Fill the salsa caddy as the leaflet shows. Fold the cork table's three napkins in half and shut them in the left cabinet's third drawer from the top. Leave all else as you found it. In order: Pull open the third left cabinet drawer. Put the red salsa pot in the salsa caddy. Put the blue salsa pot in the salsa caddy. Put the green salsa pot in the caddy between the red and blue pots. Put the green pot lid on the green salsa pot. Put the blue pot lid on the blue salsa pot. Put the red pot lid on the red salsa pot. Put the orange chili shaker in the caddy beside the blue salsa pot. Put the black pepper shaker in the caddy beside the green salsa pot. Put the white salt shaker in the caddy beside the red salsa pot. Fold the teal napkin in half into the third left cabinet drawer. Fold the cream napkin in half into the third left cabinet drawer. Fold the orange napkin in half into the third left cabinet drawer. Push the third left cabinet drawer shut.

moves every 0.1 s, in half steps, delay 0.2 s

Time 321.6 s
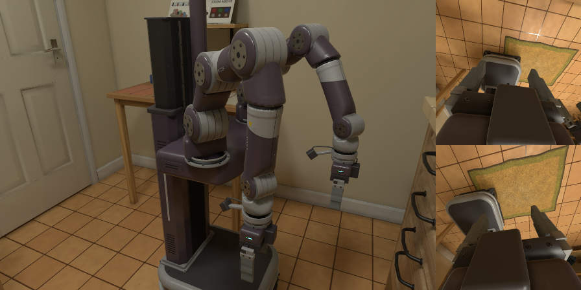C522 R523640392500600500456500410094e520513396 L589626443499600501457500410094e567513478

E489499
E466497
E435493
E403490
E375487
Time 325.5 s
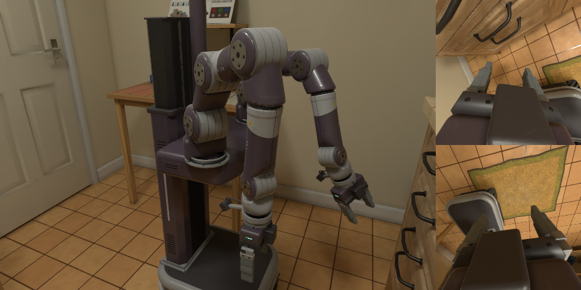C522 R523640392500600500456500410094e520513396 L613642445552585499422548460068e567530472

L527514503505524479500
L527516503506524481497
L527516503506524481500
L527514503506524481497
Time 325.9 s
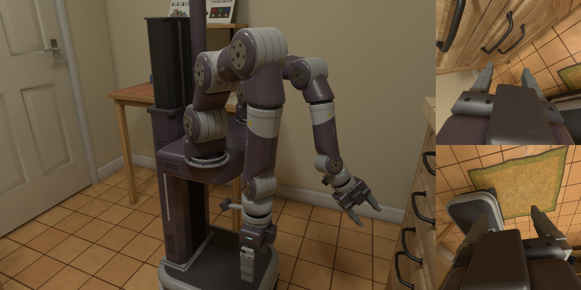C522 R523640392500600500456500410094e520513396 L619646446563578493423560476062e568537473

L527514503506524481500
L527514503506524481497
L524514502505524479500
L524514502505524479497
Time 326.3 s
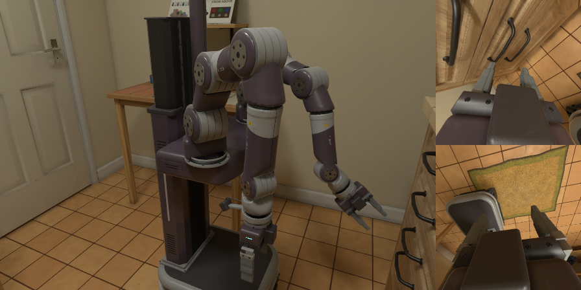C522 R523640392500600500456500410094e520513396 L625649446570569484429570493056e570544475

L524516502506524481500
L524516502506524481497
L524514502506524481500
Re502500499 L522512502506524481500e514540525
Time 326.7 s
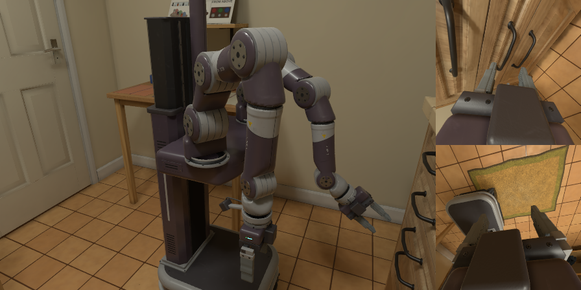C522 R523640392500600500456500410094e520513396 L630653445576560474440579508050e573552477

Re504500499 L518510502505518485500e507534525
L512508504503512490500e507524519
L505502502500506496500e505512509
L501500502499502498500
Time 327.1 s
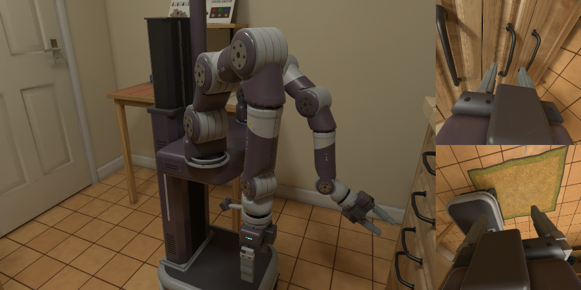C522 R523640392500600500456500410094e520513396 L635656445578552464452586520047e576560481

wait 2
L501498502
hold
L501496504
hold
